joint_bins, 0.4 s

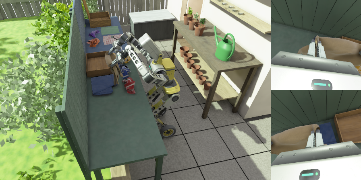R joints 132 26 -82 89 -95 92 -116, 494 -81 1170, 76 5 -65, 2 -100 -6, 5. L joints 135 33 -85 92 87 -89 60, 494 121 1170, 76 -6 -64, -3 -100 6, 8. Torso joints 235. Base. Camera 575 1535 2112, -14 -73 -66, -98 22 -3

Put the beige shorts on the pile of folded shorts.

126 136 128 137 128 127 129 9 127 125 128 132 127 128 135 10 128 128 128 128
